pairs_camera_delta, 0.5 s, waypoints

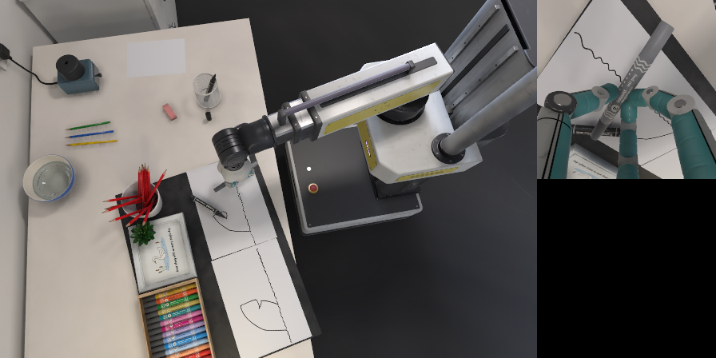R -95 -5 1037, -2 28 96, 57 79 -22, 8, tips 0 -19 146, 8 6 144, -4 6 144. Camera 1804, 1 -29 -96

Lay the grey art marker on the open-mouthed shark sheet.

position x=+81 y=+140 z=-41 rotation rx=+0.2 ry=-6.8 rz=-24.6 grip=-8 thumb thumb_x=+0 thumb_y=+10 thumb_z=-5 index index_x=-7 index_y=-6 index_z=-5 middle middle_x=+8 middle_y=-8 middle_z=-6
